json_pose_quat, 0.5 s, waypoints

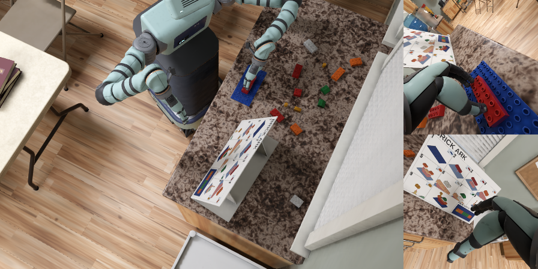R 477 -315 292, 0 0 -100, 100 0 0, 81, tips 13 -10 103, 18 89 104, 3 90 105. L 474 69 50, 1 -1 -100, -40 92 -2, 46, tips 12 -10 105, 17 -69 105, 4 -69 105. Base. Camera 1076 -580 1870, -28 17 -95, 62 78 -5
{"right": {"position": [0.477, -0.315, 0.292], "rotation": [0.002, -0.707, -0.707, 0.000], "gripper": 0.081, "thumb": [0.013, -0.010, 0.103], "index": [0.018, 0.089, 0.104], "middle": [0.003, 0.090, 0.105]}, "left": {"position": [0.474, 0.069, 0.050], "rotation": [0.005, -0.203, 0.979, -0.008], "gripper": 0.046, "thumb": [0.012, -0.010, 0.105], "index": [0.017, -0.069, 0.105], "middle": [0.004, -0.069, 0.105]}, "base": [0.000, 0.000, 0.000]}

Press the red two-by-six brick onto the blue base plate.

{"right": {"position": [0.476, -0.314, 0.292]}, "left": {"position": [0.475, 0.070, 0.037], "rotation": [0.005, -0.204, 0.979, -0.016], "thumb": [0.013, -0.010, 0.105], "middle": [0.003, -0.069, 0.105]}}
